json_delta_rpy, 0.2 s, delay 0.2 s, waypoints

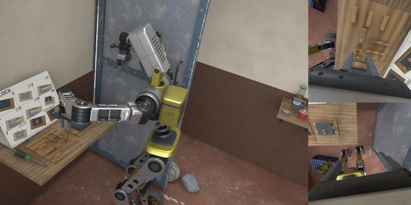R 304 -181 1152, 0 0 -100, 0 -100 0, 110. L 466 215 925, 0 0 -100, 98 -20 0, 35. Base. Camera -237 1425 2005, 16 -83 -53, -95 -27 14

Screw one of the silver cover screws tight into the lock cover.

{"right": {"position": {"x": -0.2, "y": -0.1, "z": 0.2}}, "left": {"position": {"x": 7.6, "y": 44.7, "z": -6.0}, "rotation": {"roll": 0.1, "pitch": 0.4, "yaw": 0.1}}, "base": {"forward": -0.7, "left": 0.0, "turn_left": 0.0}}
